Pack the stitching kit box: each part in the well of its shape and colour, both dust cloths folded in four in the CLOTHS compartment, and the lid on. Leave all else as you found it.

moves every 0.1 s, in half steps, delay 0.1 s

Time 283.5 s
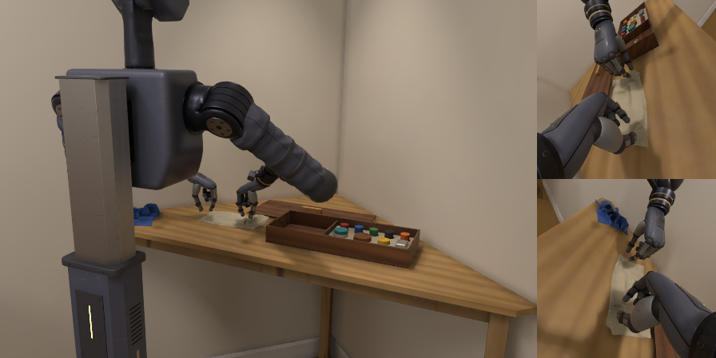C513 R482621640495600504421494560009t515530624i515564625m506543574r490540566l479539560e534573552 L445621657507600500400507507010t515471624i515436625m506457575r490460566l479461560e349580623

R497504500510498514500 L501506496499504484500
R496504502511498513500 L501504496499504484500
R496506502509498511500 L501504496499506484500
R497506500508498513500 L501506496499506484500
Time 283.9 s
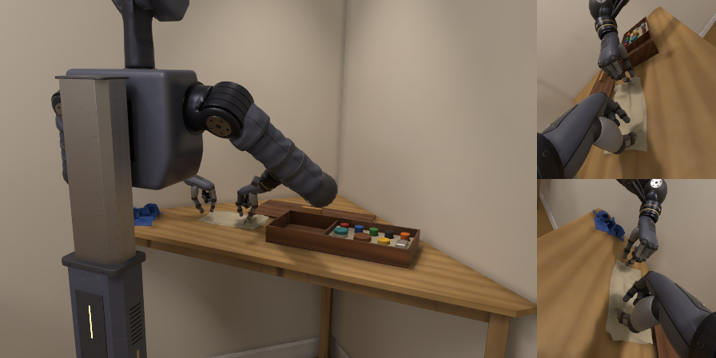C513 R481622640485598511421482558009t515530624i515564625m506543574r490540566l479539560e533575549 L446622656519598498402519510010t515471624i515436625m506457575r490460566l479461560e347582620

R497504500510498514500 L501506496497504483500
R496506502509500511500 L501506496497504483500
R499510502506500509500 L500508497499504487500
R499514502504498508500 L498514499500502493500
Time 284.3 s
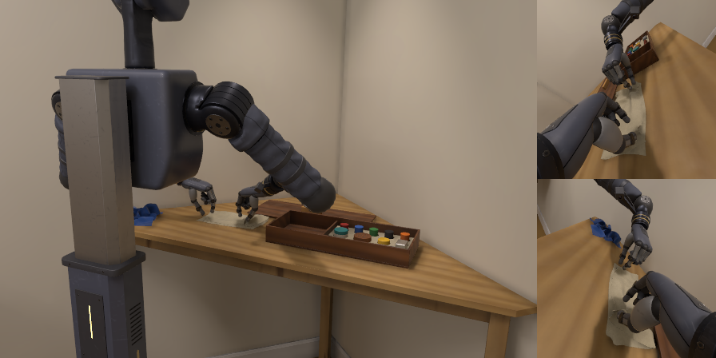C513 R480624641477596516422471556009t515530624i515564625m506543574r490540566l479539560e531578546 L446623655530595496405530513010t515471624i515436625m506457575r490460566l479461560e346584617

R499516502 L500516500
R500514500 L501516498
R500510500 L501512498
R500506500 L500506500
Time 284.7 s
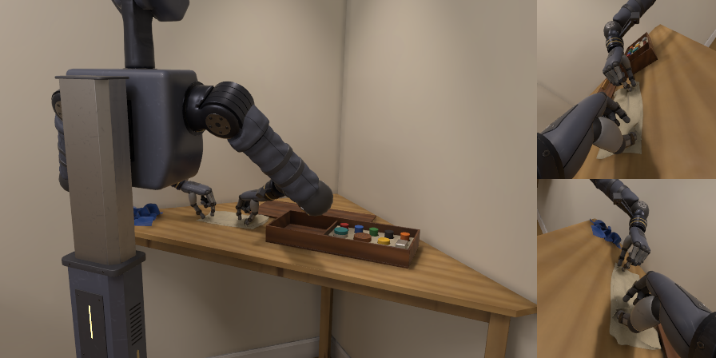C513 R480627641475595517423469555009t515530624i515564625m506543574r490540566l479539560e530579546 L446627655531595496406531513010t515471624i515436625m506457575r490460566l479461560e346585615

hold
hold
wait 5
R500502500
L500502500
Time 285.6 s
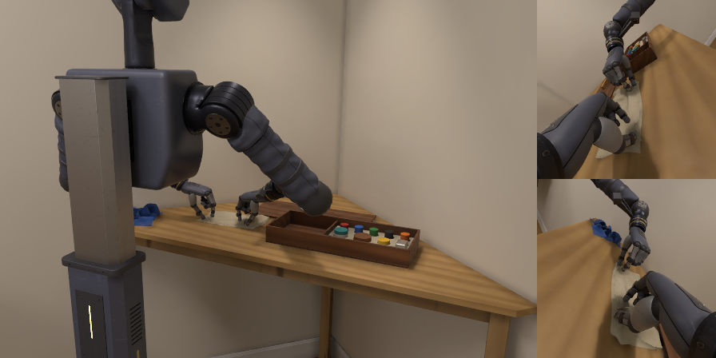C513 R480627641475595517423469555009t515530624i515564625m506543574r490540566l479539560e530579546 L446627655531595496406531513010t515471624i515436625m506457575r490460566l479461560e347585615

R498502499
R498502499
R500502500
R504504498 L497500500
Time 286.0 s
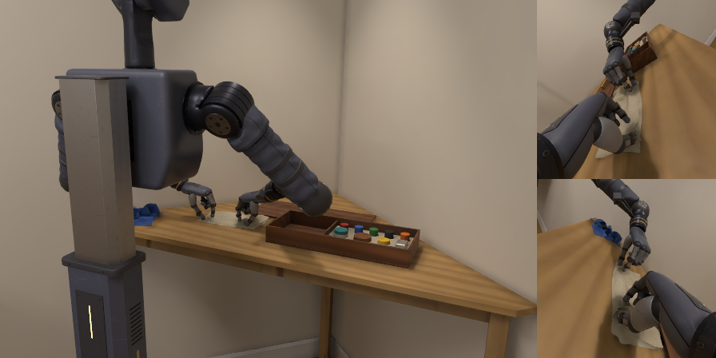C513 R479627641475595517423469555009t515530624i515564625m506543574r490540566l479539560e530580546 L446627655531595496406531513010t515471624i515436625m506457575r490460566l479461560e347585615

R508502496 L494500501
R509502494 L493500503
R509502494t500498501 L495500504
R511502495 L495500504
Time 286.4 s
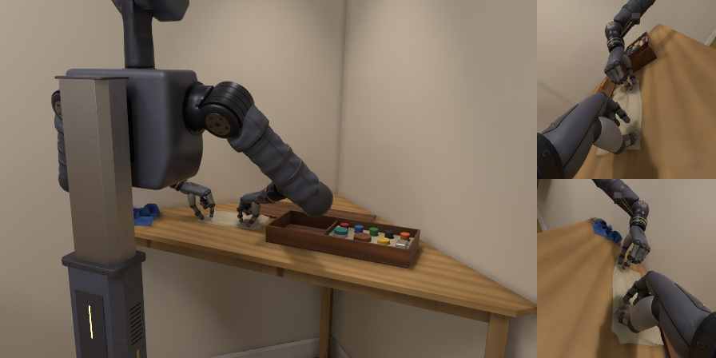C513 R481628640475595517423469555008t515531624i515564625m506543574r490540566l479539560e530580545 L445627656531595496406531513010t515471624i515436625m506457575r490460566l479461560e346585615

R511502495 L493500503
R511502495t500497501 L493500503
R511502495t500496501 L493500503
R511502495t500495501 L495502504
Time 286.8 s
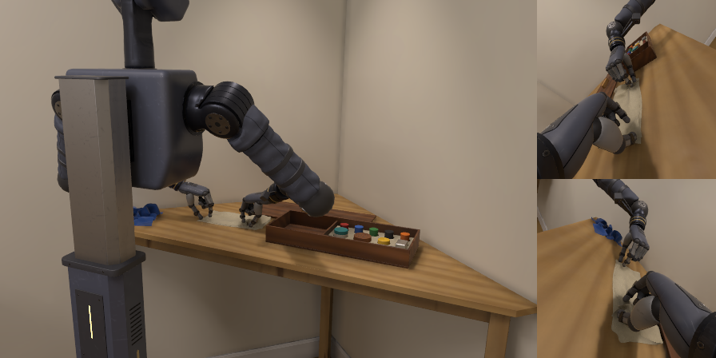C513 R483628639475595517423469555007t515532624i515564625m506543574r490540566l479539560e531579544 L443627656531595496406531513010t515471624i515436625m506457575r490460566l479461560e345584615

R511502495 L495502504
R511502495t500495501 L493500503
R511502495t500495501 L493500503
R509502494t500494501 L493502503
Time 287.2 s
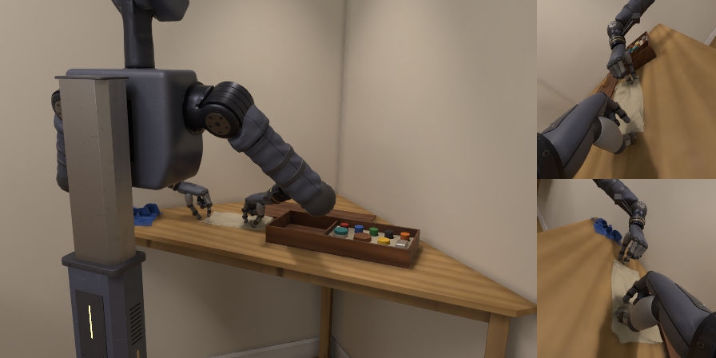C513 R485628638475595517423469555008t515531624i515564625m506543574r490540566l479539560e532579543 L442627657531595496406531513010t515471624i515436625m506457575r490460566l479461560e345584615

R509504494 L495502504
R508504496t499495501
Rt499495501 L500500500
L500500500
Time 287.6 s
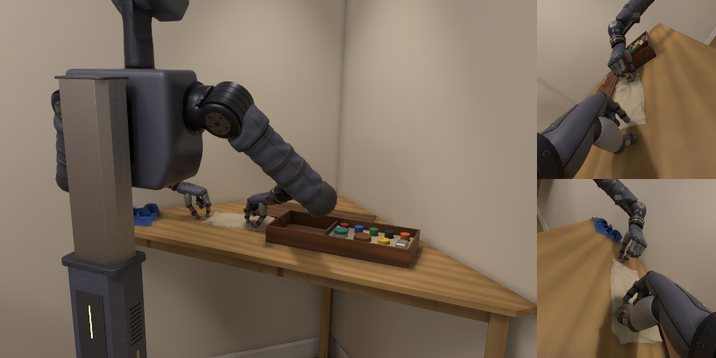C513 R487628638475595517423469555009t515530624i515564625m506543574r490540566l479539560e532578542 L441628657531595496406531513009t515471624i515436625m506457575r490460566l479461560e344584615

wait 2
L500498500
Rt499494501 L503496500
L504490498
L508486496
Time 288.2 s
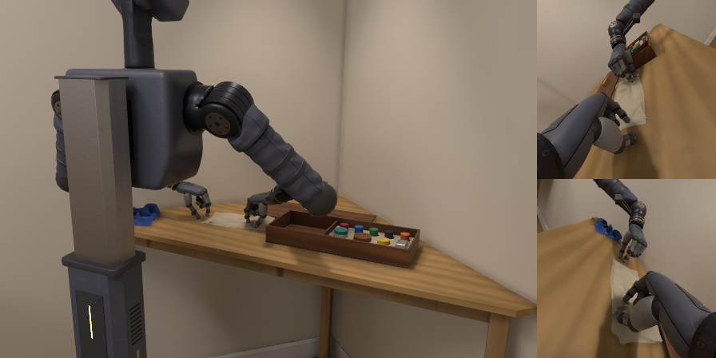C513 R487628638475595517423469555009t515530624i515564625m506543574r490540566l479539560e532578542 L442627657531595496406531513009t515471624i515436625m506457575r490460566l479461560e344584615

L511484495
L513482495
L516486494499500504500
L521492491500500507500
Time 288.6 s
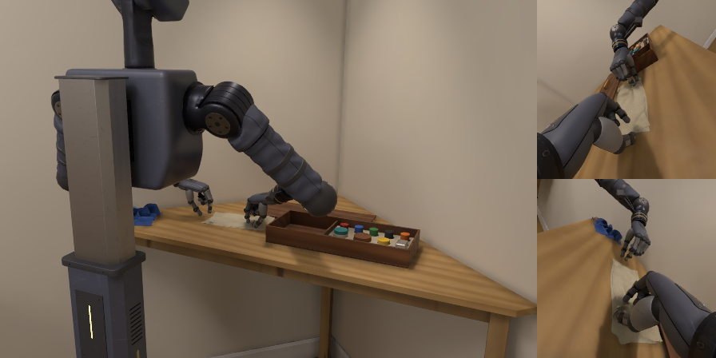C513 R487628638475595517423469555009t515530624i515564625m506543574r490540566l479539560e532578542 L444623656530595496406530513009t515471624i515436625m506457575r490460566l479461560e344583616

L524498490502500511500
L524500490501500513500
L524502490501500513500
Rt498494501 L525502489501500513500
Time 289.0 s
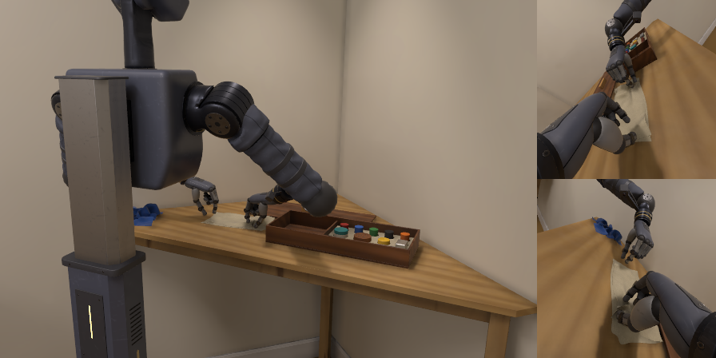C513 R487628638475595517423469555009t515529624i515564625m506543574r490540566l479539560e532578542 L449623654521598497403521513009t515471624i515436625m506457575r490460566l479461560e350583620

L525502489501500513500
L524502490502500511500
L520506492502500511500
L516510494502500511500
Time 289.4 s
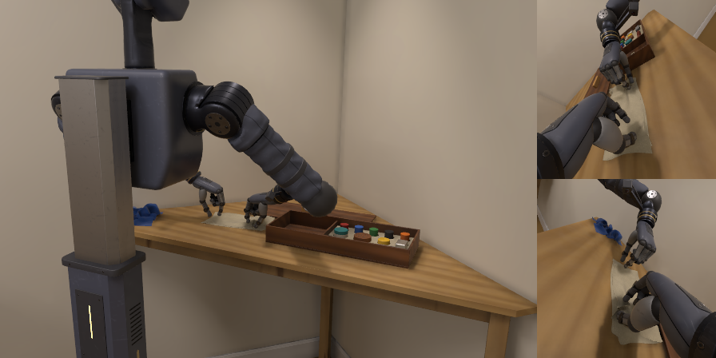C513 R487628638475595517423469555010t515529624i515564625m506543574r490540566l479539560e532578542 L454624651512599498402512513009t515471624i515436625m506457575r490460566l479461560e355583622

L513514495501500508500
L508518496503500507500
L506514499501500506500
L503510500
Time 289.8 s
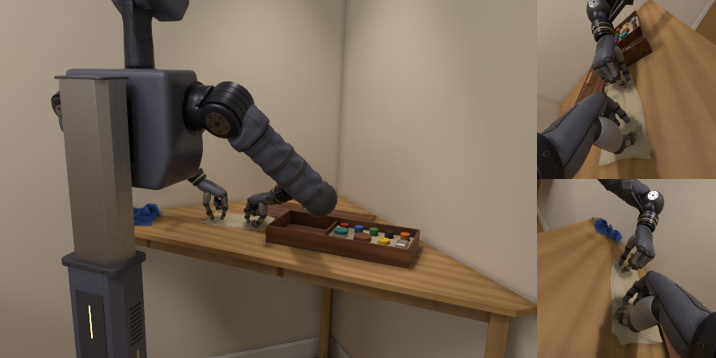C513 R487628638475595517423469555010t515529624i515564625m506543574r490540566l479539560e532578542 L455627650506600499401507514009t515471624i515436625m506457575r490460566l479461560e358583622

hold
Rt499495500 L500502500
hold
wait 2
Rt500495501 L500502500
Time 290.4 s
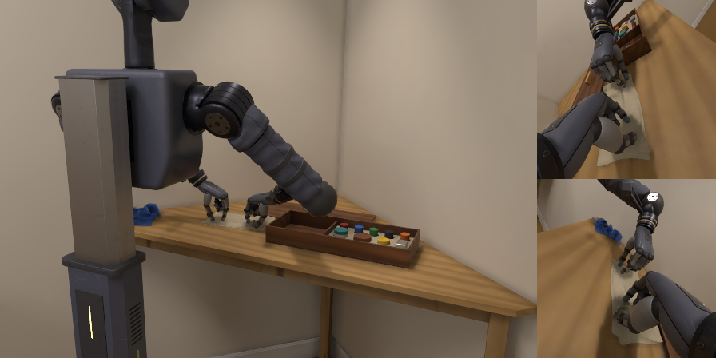C513 R487628638475595517423469555010t515529624i515564625m506543574r490540566l479539560e532578542 L456628650506600499401506513009t515471624i515436625m506457575r490460566l479461560e359583622

L500506500
L502508501
Rt500496501 L503506500
L501508498
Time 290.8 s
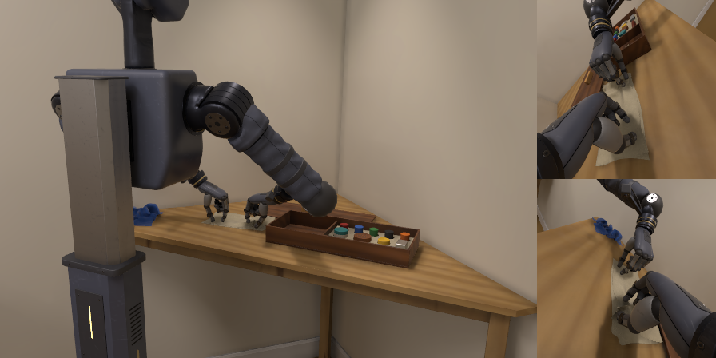C513 R487628638475595517423469555010t515528624i515564625m506543574r490540566l479539560e532578542 L456629651506600499401506513010t515471624i515436625m506457575r490460566l479461560e359583622

Rt500496502 L500508500
hold
Rt500497501 Lt500499501
R500506500500500500500
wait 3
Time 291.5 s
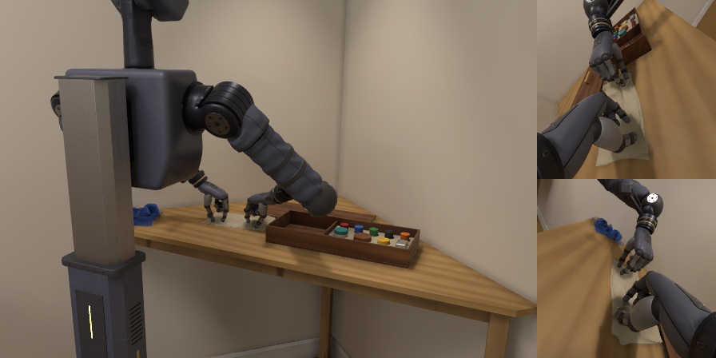C513 R487628637475595518423469555010t515529625i515564625m506543574r490540566l479539560e532578541 L456629650506600499401506513009t515471625i515436625m506457575r490460566l479461560e359583622

R503504500
R506504499t501497501 L500508500
R508504499
R510504497 Lt499499499
R511504495
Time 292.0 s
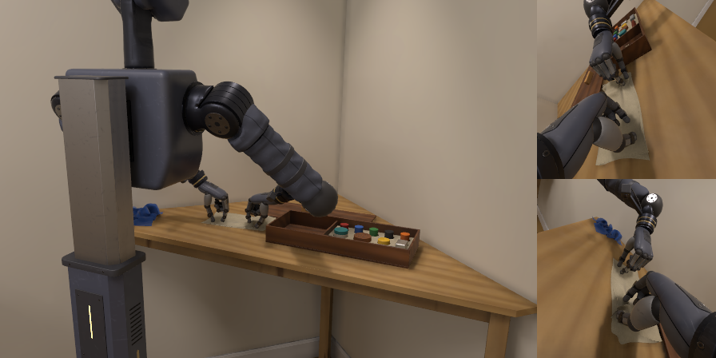C513 R488628637475595518423469555009t516530625i515564625m506543574r490540566l479539560e533578541 L456629650506600499401506513009t515470625i515436625m506457575r490460566l479461560e359583622

R511504495
R511504495t499495500 Lt500501500
R510504497
R511502498 Lt500502501
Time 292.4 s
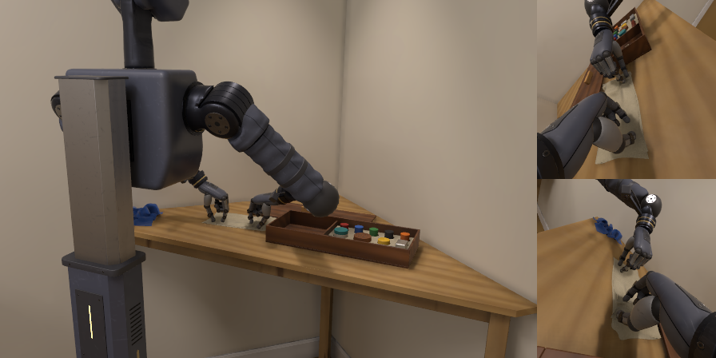C513 R490628636475595518423469555008t516530624i515564625m506543574r490540566l479539560e533578540 L456629650506600499401506513008t515469624i515436625m506457575r490460566l479461560e359583622

R511502498t499495501
R510504497 L500508500
R510504497
R511502495
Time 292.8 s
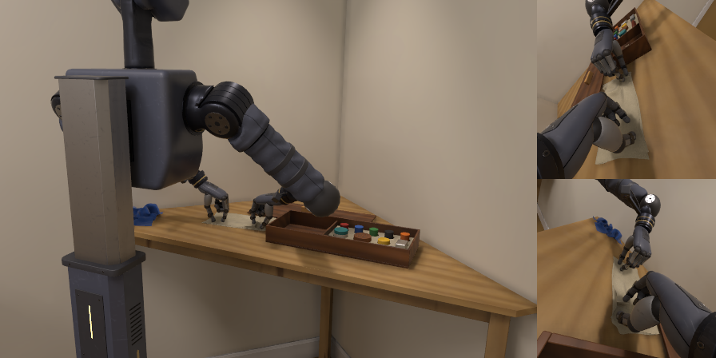C513 R492628635475595518423469555009t515529624i515564625m506543574r490540566l479539560e534578539 L456629650506600499401506513008t515470624i515436625m506457575r490460566l479461560e359583622

R510504497 Lt501502501
R508504499 Lt501503501
hold
L498508499
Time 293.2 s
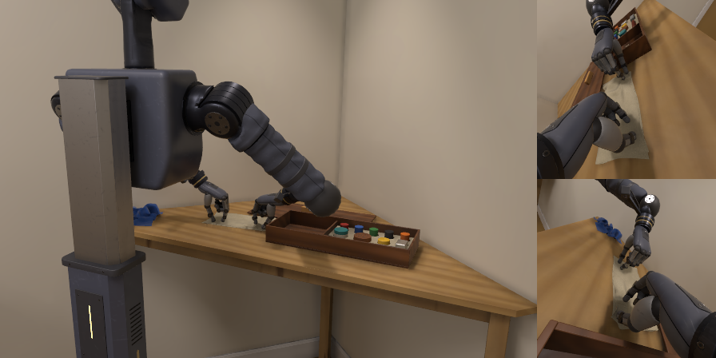C513 R494628635475595518423469555009t515530624i515564625m506543574r490540566l479539560e534577538 L456629650506600499401506513009t515470624i515436625m506457575r490460566l479461560e359583622

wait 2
R502498501 L498502499
R500492500 L498496499t501503500
R499480502t499496500 L499484502t501503500
R498468503t500499500i500501500 L496470502500500500500
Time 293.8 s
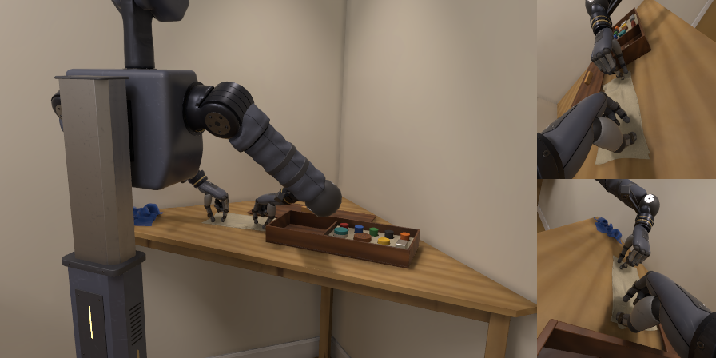C513 R494627635475595517423470555013t515526625i515564625m506543574r490540566l479539560e535577538 L456628650506600499401506513011t515472625i515436625m506457575r490460566l479461560e359583623

R494466505t500502499 L487462498500498500500t500499500
R491468506500498497500t501501499i500503500 L476462495499496502500i500499500
R490478507496496495500 L464468496499494502500
R490488510496494495500t500498500i499504500 L454476496500492503500t499500500i500498500
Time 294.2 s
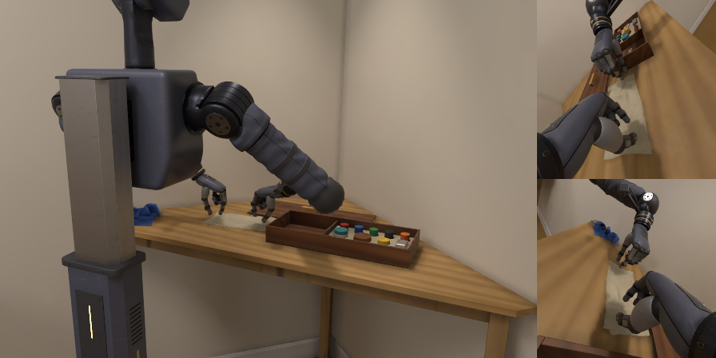C513 R493619636476596517422471555013t515527624i515566625m506543574r490540566l479539560e537574540 L452620650505600499401505511011t516472625i515436625m506457575r490460566l479461560e353581623

R487496511496494495500 L447480494500492503500
R487496511497496493500t500497500i500504500 L446480493499490502500t500501500
R487496511496496492500 L445480495499490502500t500501500
R489496512497494493500t500496500i500503500 L445480495500492503500t500502500i500499500
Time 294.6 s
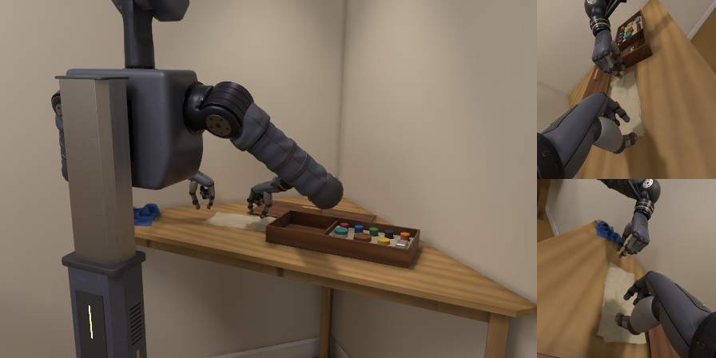C513 R491618638480597513418476553017t515524624i515570625m506543574r490540566l479539560e536573545 L440615649504600499400504504012t515472625i515434625m506457575r490460566l479461560e342578621

R489498512496494495500 L445482495500492503500t500501500
R489496512496494495500t500496500i500503500 L446482493499490502500t500501500i500498500
R487496511497494493500 L446480493499490502500
R487496511496494492500t500496500i500504500 L446480493499490502500t500501500
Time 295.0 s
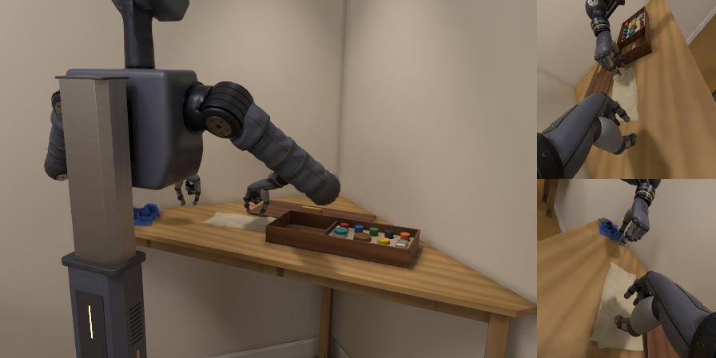C513 R488618640483598510415480550022t515521624i515572625m506543574r490540566l479539560e535573549 L430612648503600500400503498013t515473625i515433625m506457575r490460566l479461560e333575619

R489496512495496494500 L445480495499492502500
R489496512496496495500t500496500i500504500 L445480495500492503500t500502500i500499500
R489498512497494493500 L446482493500490503500
R487496511497494493500t500497500i500503500 L446482493499490502500i499498500
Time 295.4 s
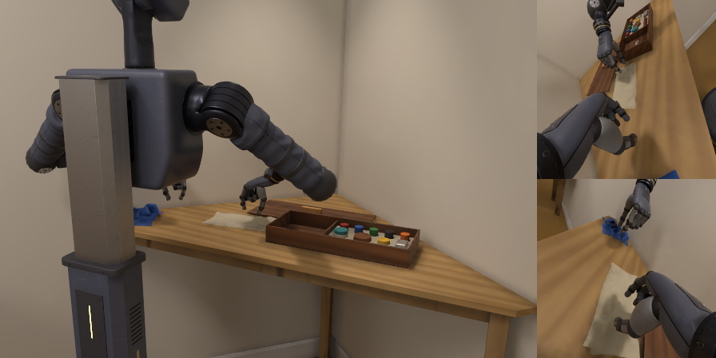C513 R486617643488599506412487546029t515516624i515577625m506543574r490540566l479539560e533571556 L416607647501600500401501490015t515475625i515432625m506457575r490460566l479461560e318565614

R489498509496494495500 L445484495499492502500
R490500510496496495500t500498500i500502500 L444488496500494503500
R487502511498496496500 L444492496499494502500
R489502509500496497500 L442496498
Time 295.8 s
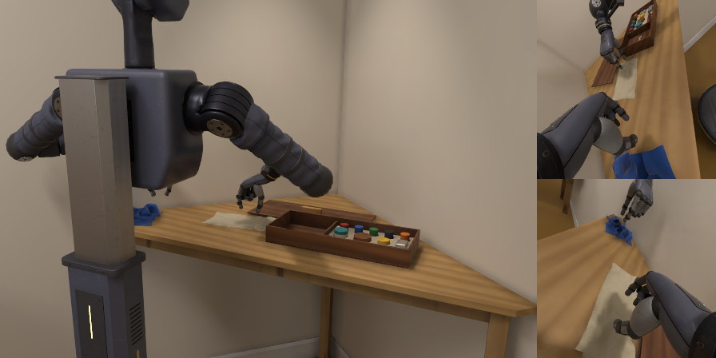C513 R484617645492600503410491543032t515514624i515579625m506543574r490540566l479539560e531570560 L405604646500600500401500485017t515475625i515431625m506457575r490460566l479461560e310557610

R489504509500496497500i500501500 L442498498500496500500
R489504509500498497500t501498500i500502500 L441498497
R490504510498498496500i500501500 L441498497500498500500
R490504510498496496500t500498500i500501500 L442498498
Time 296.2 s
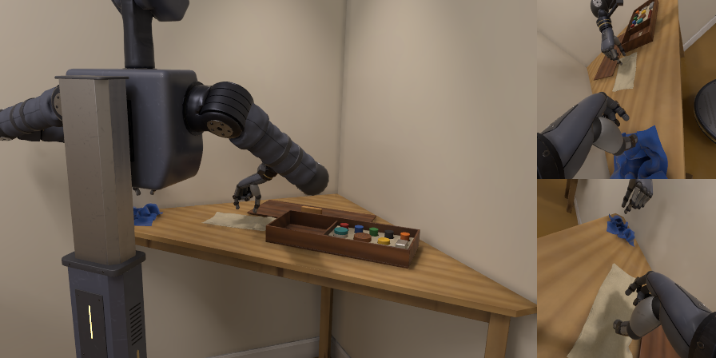C513 R481618647494600502409494541035t515513624i515581625m506543574r490540566l479539560e529570565 L391603645500600500402500482017t515475625i515431625m506457575r490460566l479461560e299532606

R489504509500496497500 L442500498499496502500
R490506510500498497500t500499500i500502500 L442500498
R489504509500498497500 L441498500500496500500
R489504509500496497500t500499500 L438496500500496500500
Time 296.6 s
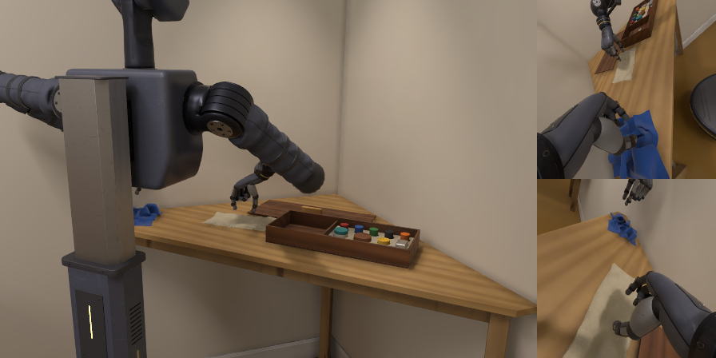C513 R479619650497600501408497539037t515511624i515583625m506543574r490540566l479539560e526570568 L378603645499600500402499479017t515475625i515431625m506457575r490460566l479461560e300507607

R489504509500496497500 L438498497500496500500
R489504509500498497500t500498500i500501500 L441500497
R491504509500498497500 L452500498500498500500
R493502507500498497500 L465498497
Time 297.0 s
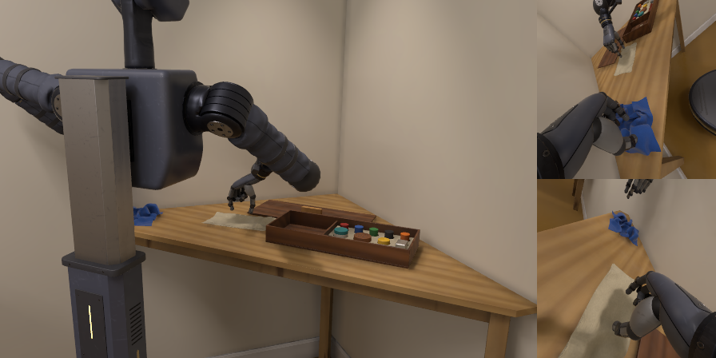C513 R477620651499600500407499537038t515510624i515583625m506543574r490540566l479539560e524570570 L366602645500600500403500477017t515475625i515431625m506457575r490460566l479461560e299502602

R495502504 L475498497
L484500498
hold
R500500500
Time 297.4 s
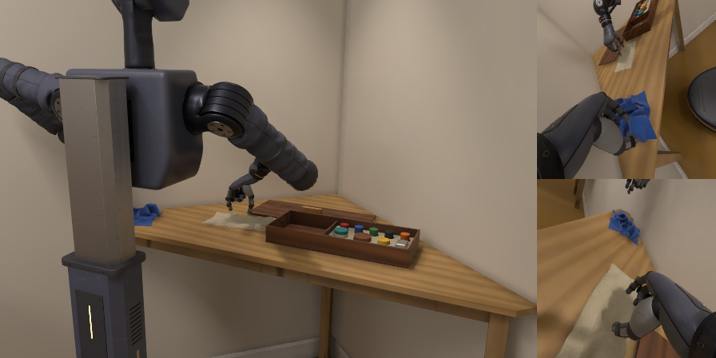C513 R476620652500600500407500536039t515509624i515584625m506543574r490540566l479539560e523569572 L360602645500600500403500476017t515475625i515431625m506457575r490460566l479461560e298500598

L500500500
L500500500500498500500
hold
hold
R500502500500498500500
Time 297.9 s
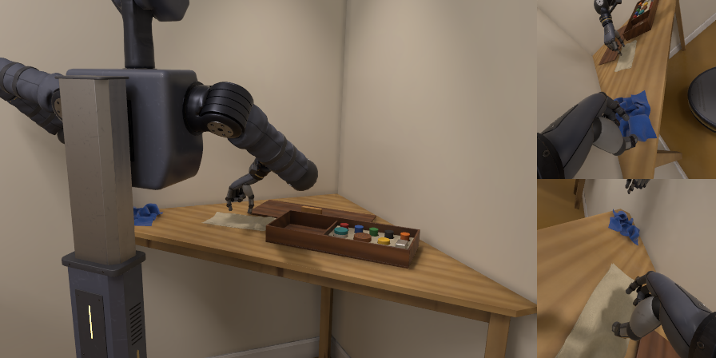C513 R476620653500600500407500536039t515509624i515584625m506543574r490540566l479539560e523569572 L360602645500600500403500475017t515475625i515431625m506457575r490460566l479461560e298500598

R500504500
R501508498
R501512498
R501516498
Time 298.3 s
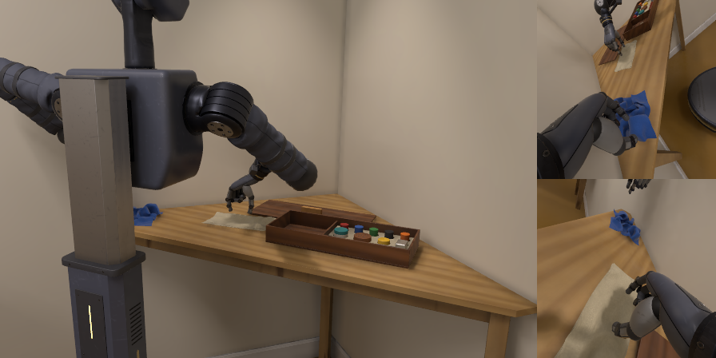C513 R476621652500600500406500535039t515509624i515584625m506543574r490540566l479539560e523570572 L360602645500600500403500475017t515475625i515431625m506457575r490460566l479461560e298500598

R498516499
R500518500500498500500
R501518498
R501516498
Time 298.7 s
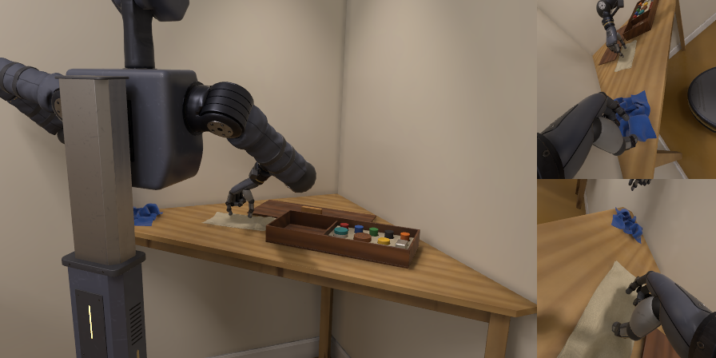C513 R476625652500600500406500535039t515509624i515584625m506543574r490540566l479539560e521571572 L360602645500600500403500475017t515475625i515431625m506457575r490460566l479461560e298500598

R501512498
R501508498
R500506500
hold
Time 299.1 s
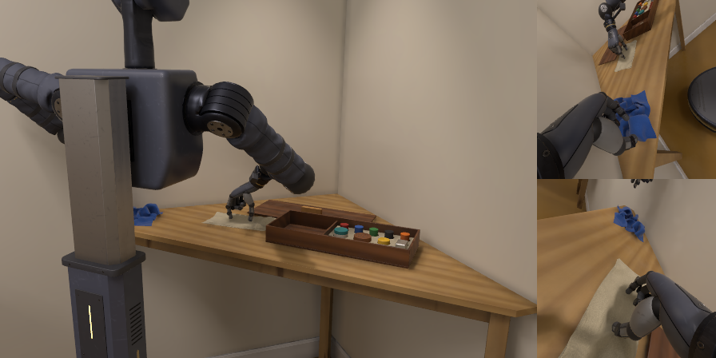C513 R476628652500600500406500534039t515509624i515584625m506543574r490540566l479539560e521572572 L360602645500600500403500475017t515475625i515431625m506457575r490460566l479461560e298500598

hold
hold
R501500498
R501504498
R500506500
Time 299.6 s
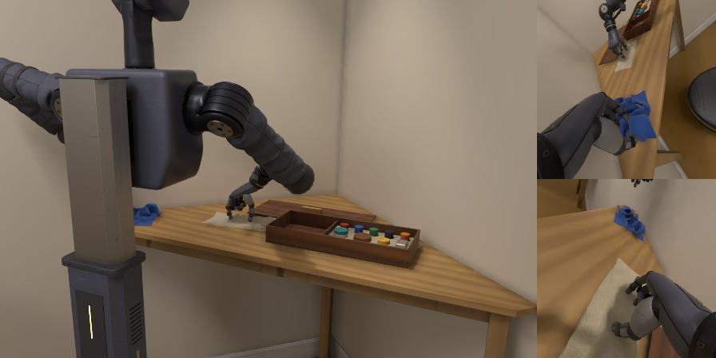C513 R476628652500600500406500534039t515509624i515584625m506543574r490540566l479539560e520572571 L360602645500600500403500475017t515475625i515431625m506457575r490460566l479461560e298500598

R500506500
R500506500
R500506500
R500508500t500505500i500495500
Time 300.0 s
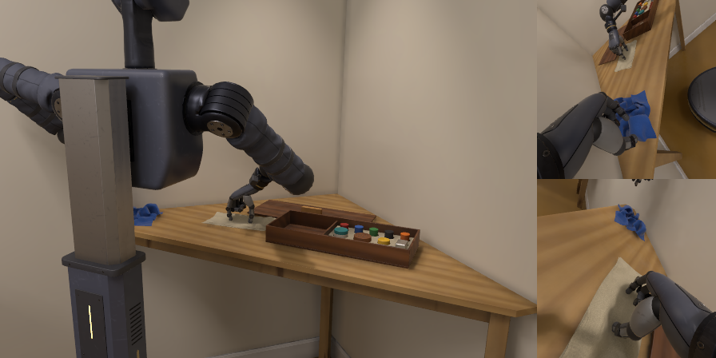C513 R476629652500600500406500534040t515509624i515584625m506543574r490540566l479539560e520572572 L360602645500600500403500475017t515475625i515431625m506457575r490460566l479461560e298500598

Rt501513500i501488500m500500498r500500498l500500498
Rt501521498i502481498m500500497r500500497l501500497
Rt501519498m500500497
R501508498t500514498i500490498m500500497r500500497l501501497
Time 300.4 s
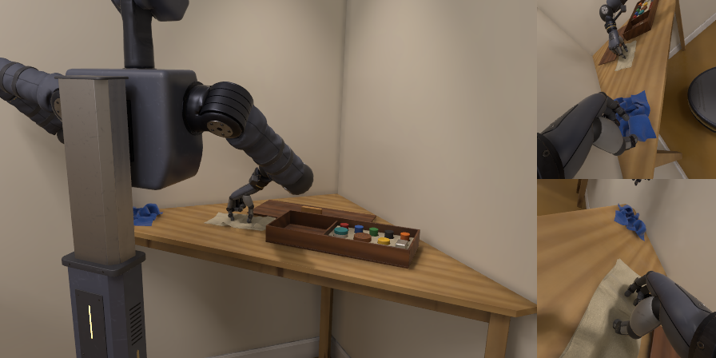C513 R476629652500600500406500534020t516521623i516569624m506543572r490540564l479539557e520572572 L360602645500600500403500475017t515475625i515431625m506457575r490460566l479461560e298500598

Rt500506500i499497500m500500497r500500497
Rt500501501i499500501m500500498r500500498l500500499
Rt500495501i500506501m500500502r500500502l501500501
Rt499490502i499511502m500501503r500499503l500500502
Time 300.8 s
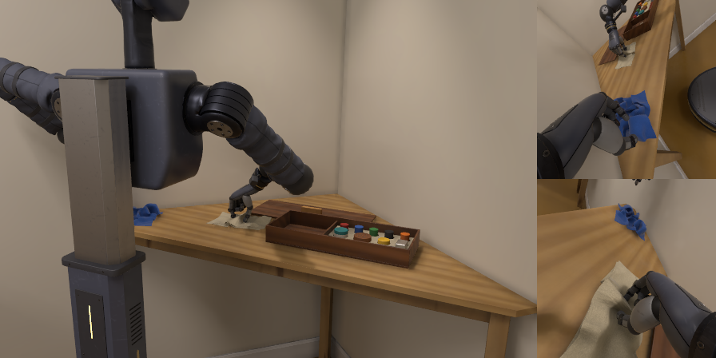C513 R476629652500600500406500534010t515529623i516565624m506543569r490540561l479540555e520572572 L360602645500600500403500475017t515475625i515431625m506457575r490460566l479461560e298500598

Rt500488501i499511501m500501504r500500502l500500502
Rt500487501i499510501m500500502r500500502l500500502
Rt500489501i499508501m500499503r500500502l500500502
Rt500491501r500500502
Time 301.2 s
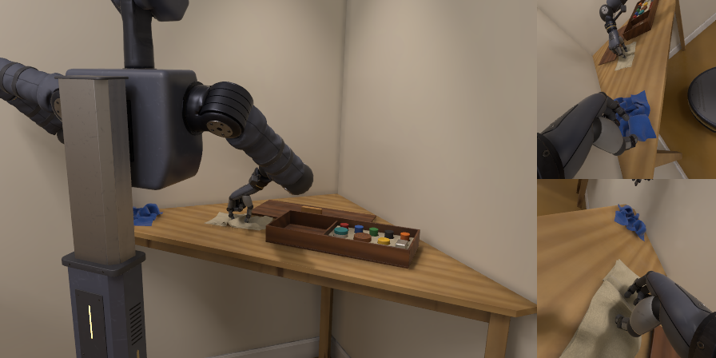C513 R476629652500600500406500534024t515521624i515575625m506544573r490540564l479540557e520572572 L360602645500600500403500475017t515475625i515431625m506457575r490460566l479461560e298500598

Ri500504500m500500501
Rt500504500i500497499l500499501
R503506500t501514498i502487498m500500498r500501499l500500499
Rt501523496i502478496m500500497r500500497l500500497
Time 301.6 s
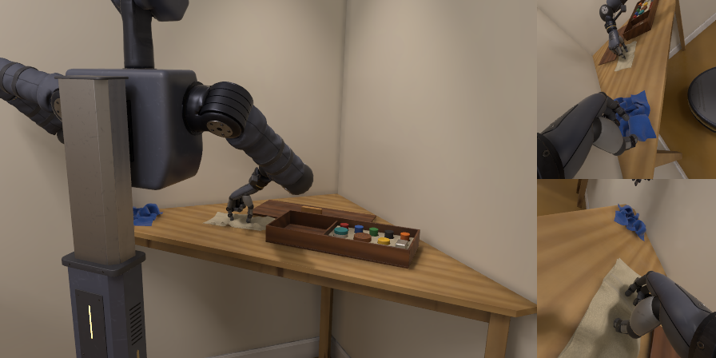C513 R476629652500600500406500534025t515519624i515574625m506543574r490540565l478539559e520572572 L360602645500600500403500475017t515475625i515431625m506457575r490460566l479461560e298500598

R501506498t502527493i503477494m500500497l501500497
Rt502520495i502483495m500500497r500500497l501501498
R500502500500500500500t500506499i500495499m500500497r500500497l501501498
R500504500t499499502i499501502m500500497l500500498
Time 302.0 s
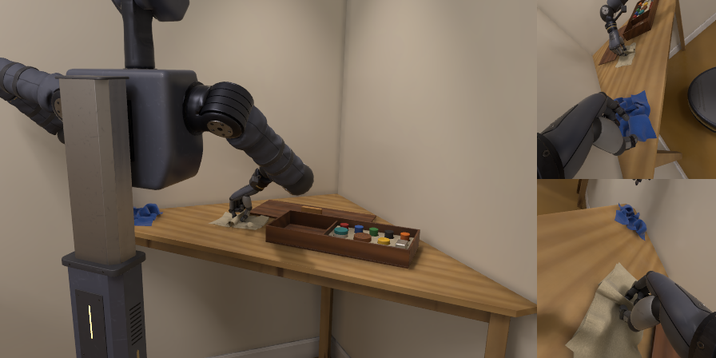C513 R476630652500600500406500534000t516540620i517556621m507543570r490540562l479540555e520572572 L360602645500600500403500475017t515475625i515431625m506457575r490460566l479461560e298500598

Rt499497502i499503502m500500497r500500497l500500498
Rm500500497l500500498
Rt499496502i499503502m500500497r500501498l500501498
Rt499495502i499504502m500500499l500500499
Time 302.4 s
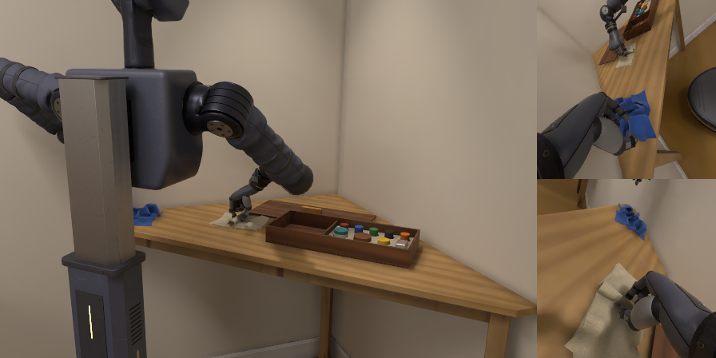C513 R476630652500600500406500534000t516539621i516557623m507544566r490540559l479541553e520572572 L360602645500600500403500475017t515475625i515431625m506457575r490460566l479461560e298500598

R503508500t499491502i499507502m500500502r500500502l500500502
R503508500t500488502i499511502m500500507r500500506l500499503
Rt500487502i499511502l501498504
R501506498t500488502i499511501m500500505r500500503l501498503
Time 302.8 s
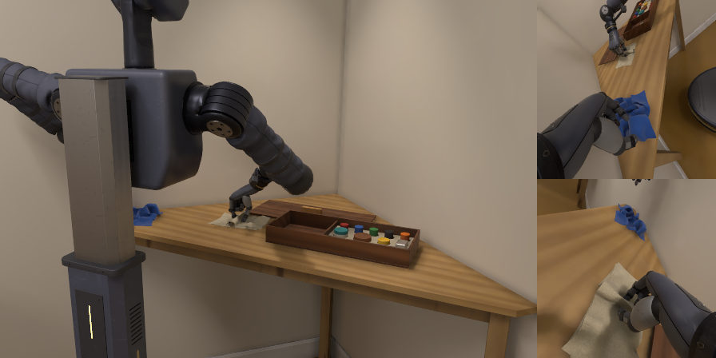C513 R476630652500600500406500534005t515533623i516562624m507543570r490540562l478540555e520572572 L360602645500600500403500475017t515475625i515431625m506457575r490460566l479461560e298500598

Rt500489502i499510501r500500502l501499503
R501508498t500491502i499508501m499500502r500500502l500500502
Rt500491501i499505501
Rt500500501i500501500l500501501
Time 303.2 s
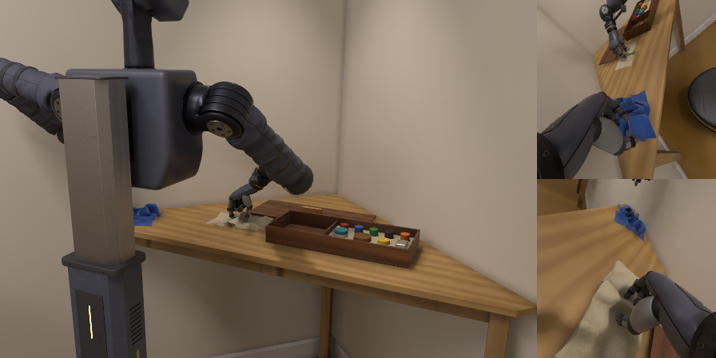C513 R475629652500600500406500534018t515525624i515572625m506543574r490540565l479538558e520572572 L360602645500600500403500475017t515475625i515431625m506457575r490460566l479461560e298500598

R504508498t501512498i501489498m500500499r500500499l500501500
R503506500t502522495i503480495m500500497r500500497l500501498
Rt502526491i503476492
Rt502520493i503482494m500500497r500500497l501500497
